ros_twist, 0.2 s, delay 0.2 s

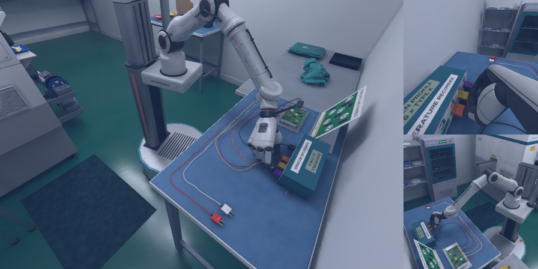R 753 -412 18, 51 -14 -85, -28 -96 -1, 0, tips 23 56 153, 26 78 154, 9 62 97, -14 58 86, -30 57 78. Base. Camera 628 -949 615, -25 67 -70, 92 39 3

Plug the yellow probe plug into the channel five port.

twist: {linear: {x: -0.016, y: 0.002, z: 0.044}, angular: {x: 0.00, y: 0.00, z: 0.00}}
gripper: {position: 0.013}
thumb: {thumb_x: -0.001, thumb_y: -0.031, thumb_z: 0.000}
index: {index_x: -0.006, index_y: 0.029, index_z: 0.000}
middle: {middle_x: 0.000, middle_y: -0.007, middle_z: 0.006}
ring: {ring_x: 0.000, ring_y: -0.001, ring_z: 0.011}
little: {little_x: 0.000, little_y: -0.001, little_z: 0.006}
cmd_vel: {linear: {x: 0.000, y: 0.000}, angular: {z: 0.00}}
